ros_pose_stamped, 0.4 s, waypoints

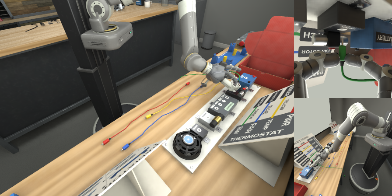R 803 -41 912, 91 8 -41, -8 100 3, 7, tips 0 -18 158, 30 96 176, 0 13 160, -30 95 176. Base. Camera 544 -732 1356, -25 70 -67, 95 29 -5
pose: {position: {x: 0.8033, y: -0.0408, z: 0.9118}, orientation: {x: -0.023, y: 0.839, z: 0.034, w: 0.543}}
gripper: {position: 0.0072}
thumb: {thumb_x: 0.0000, thumb_y: -0.0177, thumb_z: 0.1576}
index: {index_x: 0.0303, index_y: 0.0959, index_z: 0.1756}
middle: {middle_x: 0.0000, middle_y: 0.0128, middle_z: 0.1604}
ring: {ring_x: -0.0303, ring_y: 0.0951, ring_z: 0.1758}
base: {forward: 0.0000, left: 0.0000, turn_left: 0.000}

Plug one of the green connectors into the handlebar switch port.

pose: {position: {x: 0.8031, y: -0.0415, z: 0.8976}, orientation: {x: -0.022, y: 0.839, z: 0.035, w: 0.542}}
gripper: {position: 0.0000}
thumb: {thumb_x: 0.0000, thumb_y: -0.0105, thumb_z: 0.1542}
middle: {middle_x: 0.0000, middle_y: 0.0000, middle_z: 0.1527}
ring: {ring_x: -0.0303, ring_y: 0.0951, ring_z: 0.1760}
base: {forward: 0.0002, left: 0.0000, turn_left: 0.000}
